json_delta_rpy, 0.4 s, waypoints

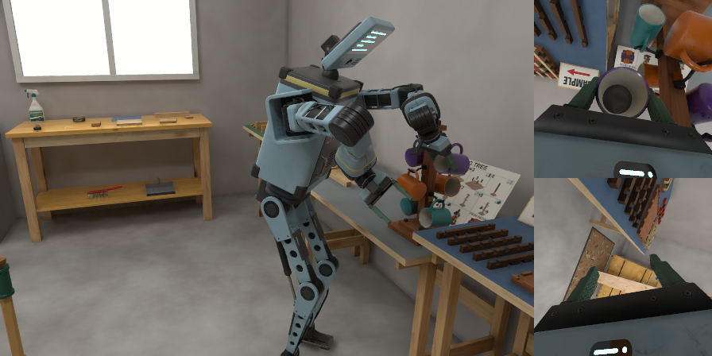R 414 -301 231, 81 -34 -47, 56 24 79, 90. L 521 -43 330, 41 42 -81, -71 71 1, 78. Base. Camera 584 -1564 706, -43 85 -29, 89 45 0

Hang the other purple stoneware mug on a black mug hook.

{"right": {"position": {"x": -0.1, "y": 0.0, "z": -0.2}}, "left": {"position": {"x": -17.4, "y": 18.8, "z": -0.8}, "rotation": {"roll": 3.2, "pitch": -3.4, "yaw": 0.5}, "grip": 0.62}, "base": {"forward": 0.1, "left": -0.1, "turn_left": 0.0}}
